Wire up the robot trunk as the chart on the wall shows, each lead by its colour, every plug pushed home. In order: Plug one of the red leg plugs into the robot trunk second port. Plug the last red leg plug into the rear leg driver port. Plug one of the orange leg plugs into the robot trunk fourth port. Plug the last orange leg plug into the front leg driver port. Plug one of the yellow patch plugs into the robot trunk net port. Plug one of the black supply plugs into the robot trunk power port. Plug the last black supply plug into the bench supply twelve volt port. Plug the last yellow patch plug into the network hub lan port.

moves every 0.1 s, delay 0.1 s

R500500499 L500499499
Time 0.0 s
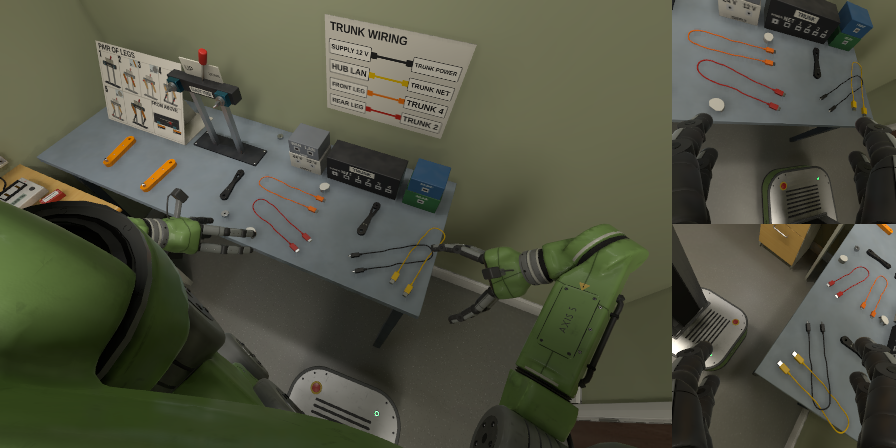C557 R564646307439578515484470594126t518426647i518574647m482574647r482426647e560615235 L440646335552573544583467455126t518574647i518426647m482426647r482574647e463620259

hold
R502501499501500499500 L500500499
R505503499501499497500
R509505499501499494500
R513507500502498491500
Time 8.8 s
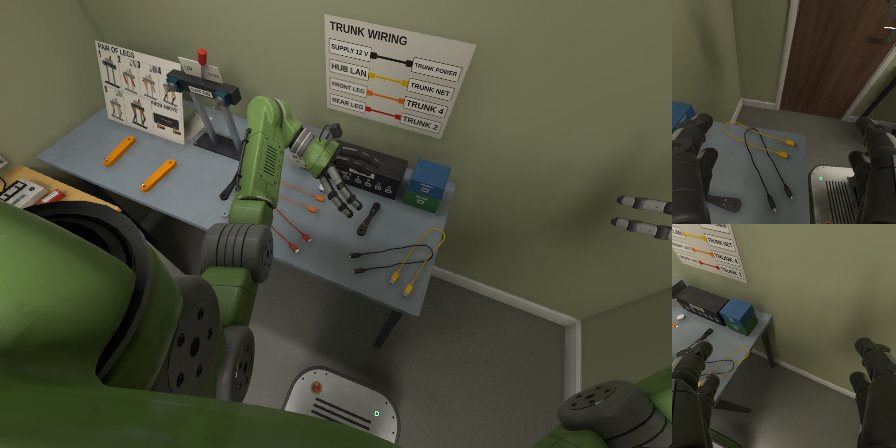C558 R639597317497564577600500504126t518426647i518574647m482574647r482426647e587604241 L522628356580545460461488409126t518574647i518426647m482426647r482574647e465607304

L552474477502519491500
R499499499500500500500 L539479479501514493500
L526484483501510495500
L513491490501505497500
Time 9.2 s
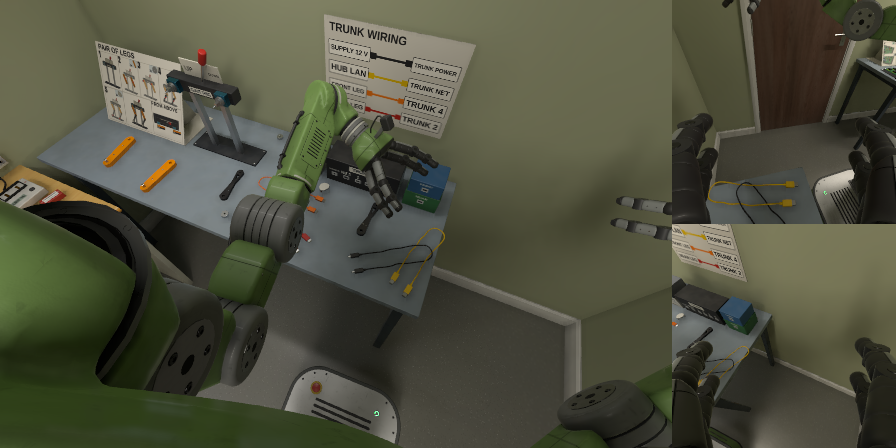C558 R638597317497564576600500504126t518426647i518574647m482574647r482426647e586604242 L544618347571538440436498423126t518574647i518426647m482426647r482574647e477600311

L504496495
L499499498500500499500
hold
hold
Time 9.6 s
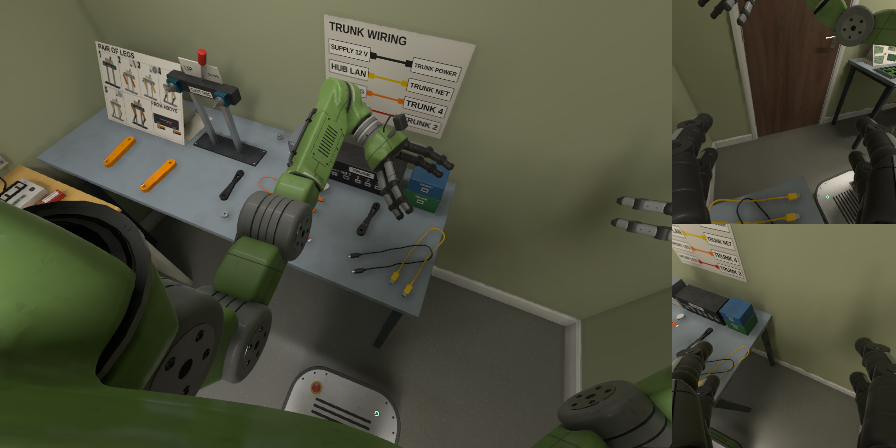C558 R639597317497564577600500504126t518426647i518574647m482574647r482426647e586604242 L548616345569536437433500426126t518574647i518426647m482426647r482574647e479599311

hold
hold
L498499499
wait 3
B500503500
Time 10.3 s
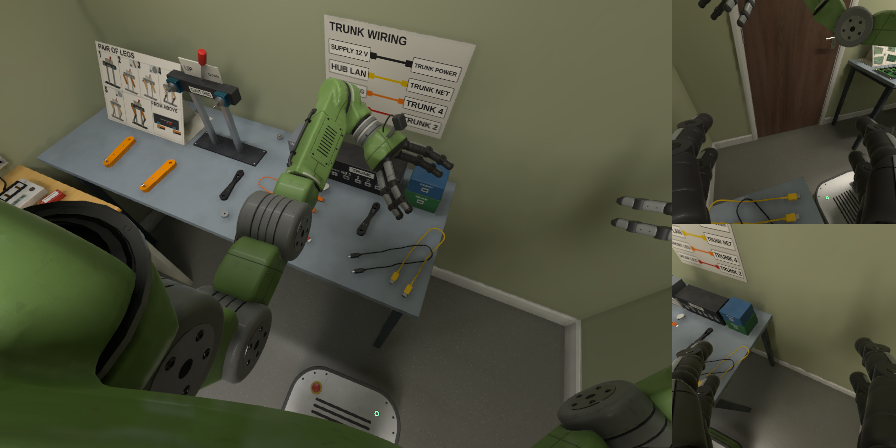C558 R639597317497564577600500504126t518426647i518574647m482574647r482426647e586604242 L548616345569536437433500426126t518574647i518426647m482426647r482574647e479599311

B499511499
L498499499 B497522497
B495534496
B494544495
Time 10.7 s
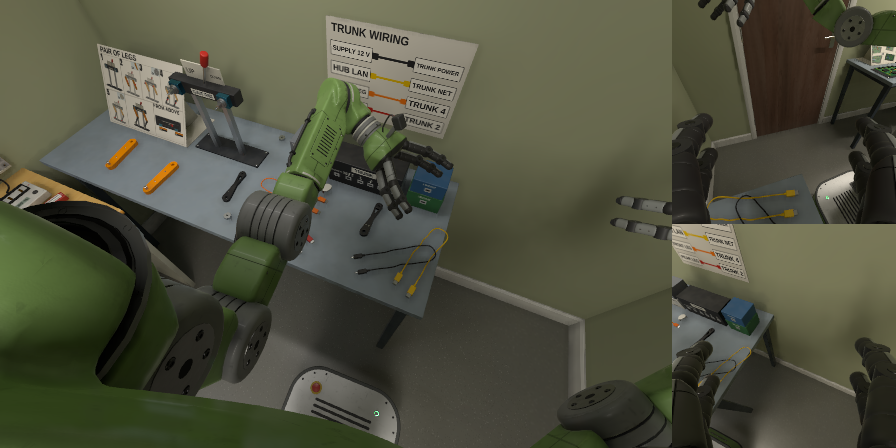C557 R637598317496564577600501504126t518426647i518574647m482574647r482426647e585604242 L547616345569536437433500426126t518574647i518426647m482426647r482574647e477599311

B493553495
B492559494
B491564493
B491566492
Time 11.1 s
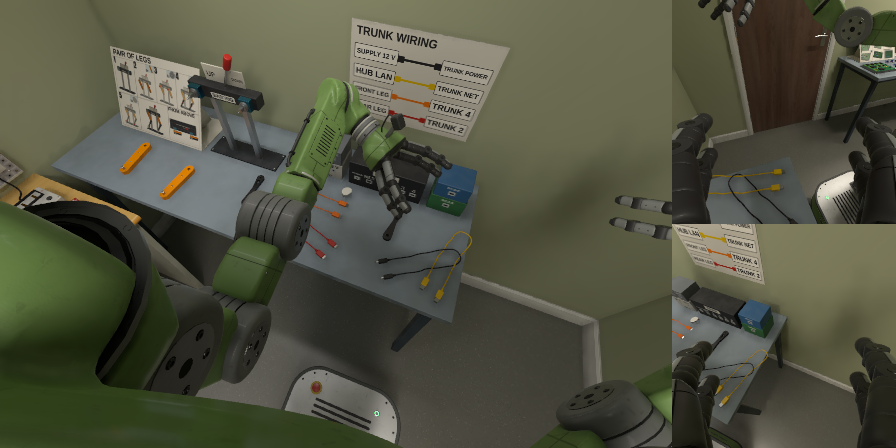C558 R638597317497564577600500504126t518426647i518574647m482574647r482426647e589604241 L547616345569536437433500426126t518574647i518426647m482426647r482574647e482599310

B492567493
B492566493
B492563493
B492558494
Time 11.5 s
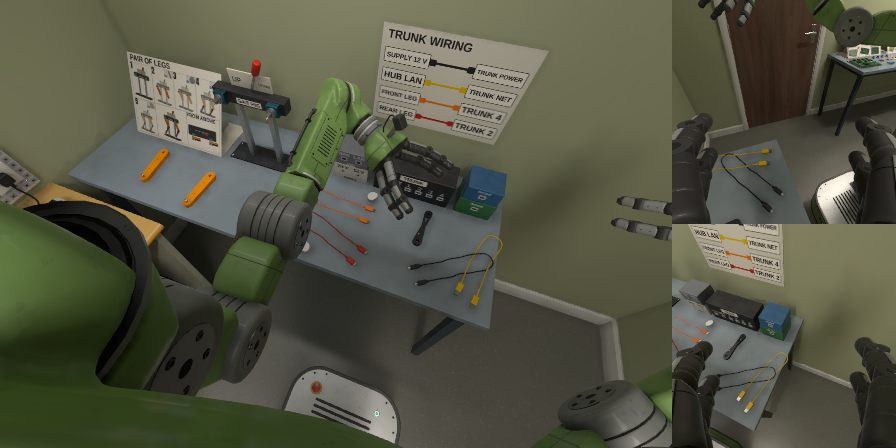C558 R639597317497564577600500504126t518426647i518574647m482574647r482426647e590604241 L548616345569536437433500426126t518574647i518426647m482426647r482574647e482599310

B494550495
L501499498 B495541496
B496531496
B497519498
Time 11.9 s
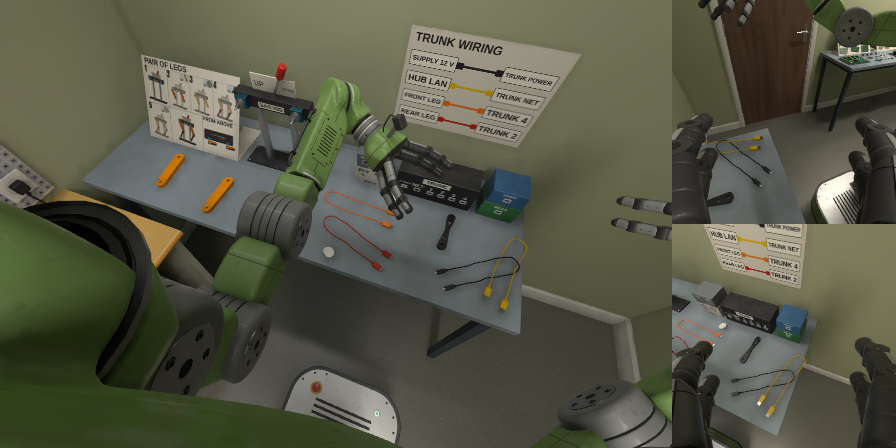C558 R639596317497564577600500504126t518426647i518574647m482574647r482426647e590604241 L548615345569535437433500426126t518574647i518426647m482426647r482574647e482599310

B499508499
hold
hold
hold
